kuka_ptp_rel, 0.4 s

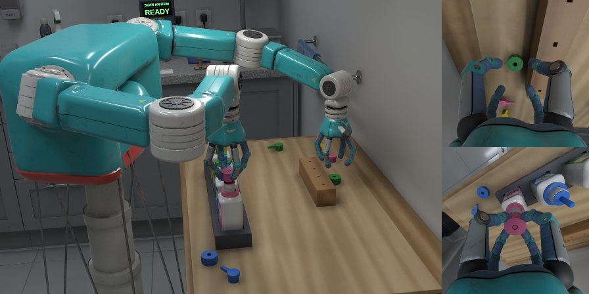R joints 80 40 -71 117 -93 90 -124, 359 -92 189, 1 0 -100, 81 58 1, 30, tips 0 -22 122, 21 0 122, 0 21 122, -22 0 122. L joints 75 36 -79 55 -91 77 -82, 588 239 85, 0 0 -100, -42 -91 0, 60, tips 0 37 123, 36 0 123, 0 -37 123, -37 0 123. Torso joints 533. Base. Camera 609 -1228 730, -21 90 -38, 98 21 -5

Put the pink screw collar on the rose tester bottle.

R: PTP_REL {A1 -0.23, A2 -0.11, A3 -0.23, A4 -0.07, A5 -0.35, A6 -0.18, A7 -0.03}
R: GRIP(15.2)
L: GRIP(59.7)
